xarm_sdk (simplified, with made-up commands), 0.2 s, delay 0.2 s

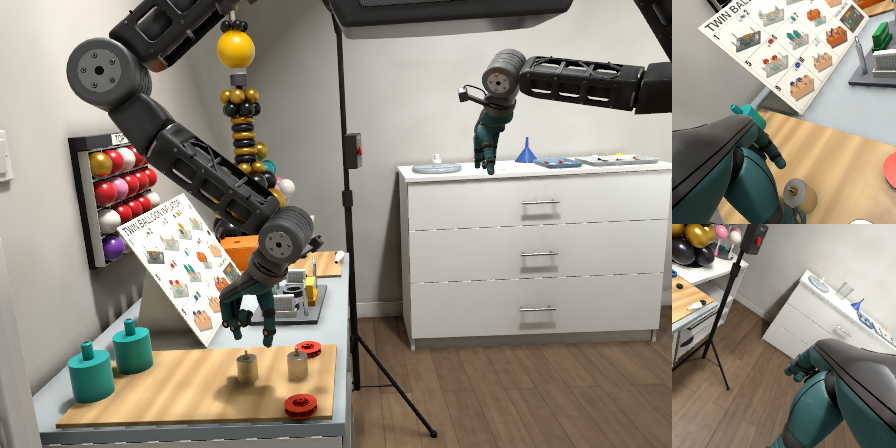R 370 -138 324, 0 0 -100, 100 -1 0, 96, tips 15 -12 123, 21 106 124, 4 106 125, -13 107 122. L 19 337 90, 0 0 -100, -46 -89 0, 33, tips 15 -14 125, 15 -80 126, 7 -43 74, -10 -40 66. Base. Camera -834 117 476, 97 7 -22, 6 -100 -6
right.set_servo_cartesian([370.1, -138.4, 324.4, -179.9, -0.1, 89.5])
right.set_gripper_position(850)
right.move_thumb(14.9, -12.0, 123.1)
right.move_index(21.1, 105.7, 124.2)
right.move_middle(3.9, 106.3, 125.3)
right.move_ring(-12.5, 106.7, 121.6)
left.set_servo_cartesian([19.0, 337.0, 90.4, 179.9, 0.2, -27.6])
left.set_gripper_position(289)
left.move_thumb(15.2, -13.9, 124.8)
left.move_index(15.5, -79.8, 125.5)
left.move_middle(6.5, -43.3, 74.4)
left.move_ring(-10.1, -40.3, 65.6)
base.move(0.0, 0.0, 0.0)

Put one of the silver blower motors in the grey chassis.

right.set_servo_cartesian([370.2, -138.8, 324.2, -180.0, 0.0, 89.5])
left.set_servo_cartesian([4.6, 355.4, 89.8, 180.1, 0.6, -28.6])
left.move_thumb(15.2, -14.6, 124.3)
left.move_index(15.6, -80.7, 125.5)
left.move_middle(6.5, -43.3, 74.5)
left.move_ring(-10.2, -40.8, 64.9)
